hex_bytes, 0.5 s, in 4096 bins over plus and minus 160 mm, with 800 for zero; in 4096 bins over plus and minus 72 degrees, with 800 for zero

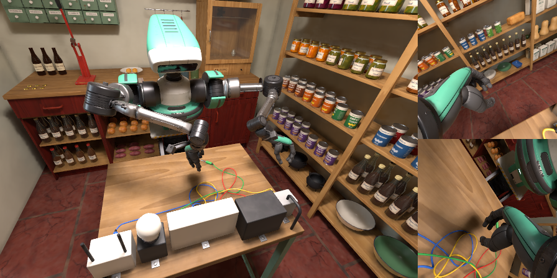R -22 551 579, 27 96 -10, -45 21 87, 23, tips 15 28 124, 24 66 125, 6 66 125, -10 40 66, -22 39 59. L 365 551 638, 25 94 -25, -95 19 -24, 23, tips 15 -27 125, 24 -66 126, 6 -66 125, -10 -40 66, -21 -39 59. Base. Camera 658, 3 58 81, 100 -5 0

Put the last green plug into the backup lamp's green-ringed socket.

4AFAB89437DC85FC29C2F800800800800800800800800800800800800800800800800800800800800800C1F800800800800800800800800800800800800800800800800800800
